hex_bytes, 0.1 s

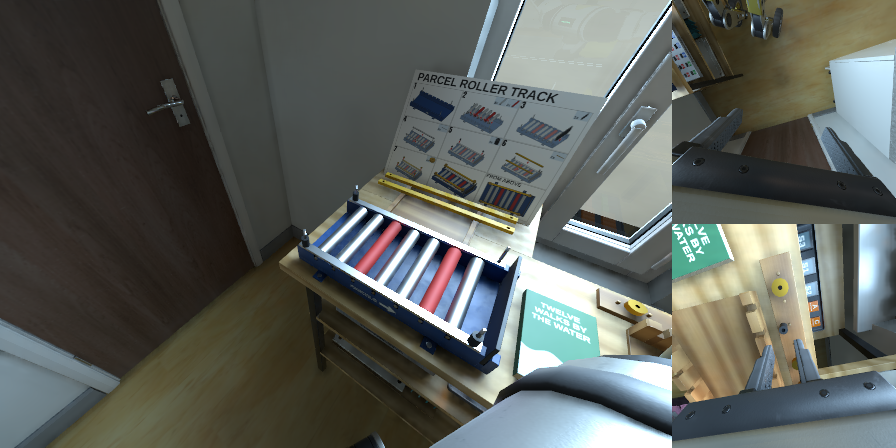R 608 351 174, 0 100 0, 59 0 81, 28. L -428 109 84, 0 100 0, -92 0 -39, 110. Base. Head -23 44. Camera 449, 0 69 72, 100 0 0

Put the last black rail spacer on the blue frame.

7F57FA85A800800800BDE800800800800800800000800800800800800
